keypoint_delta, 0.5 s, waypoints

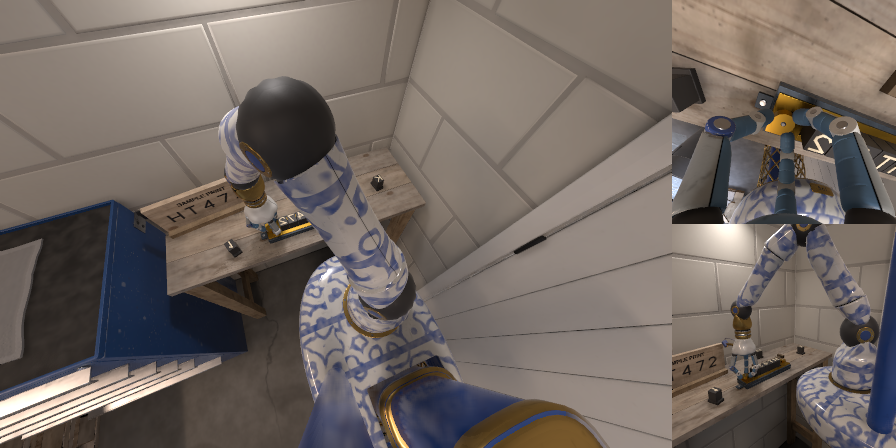R -213 640 342, 0 100 -2, 97 0 22, 25, tips 0 -22 146, 18 10 146, -14 13 145. Base. Camera 687, 0 88 48, 100 0 0

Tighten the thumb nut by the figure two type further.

R501458496461501483537501530t500479500i519511501m477508502
